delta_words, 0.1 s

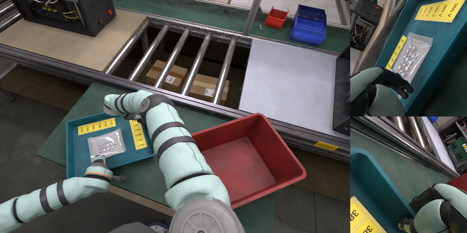R -123 747 441, 4 99 -14, 95 0 30, 0, tips 12 34 104, 17 43 105, 2 44 105. L -279 741 231, -23 97 -7, 30 0 -95, 42, tips 13 -12 104, 18 -67 105, 3 -67 105. Camera 774, 1 84 55, 100 -2 0

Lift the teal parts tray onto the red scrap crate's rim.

R right 0 open 1t505530483i498481490m503487493 L right 4 up 21 away 2 tipaway 0 open 1t500500500i500499500m500500500
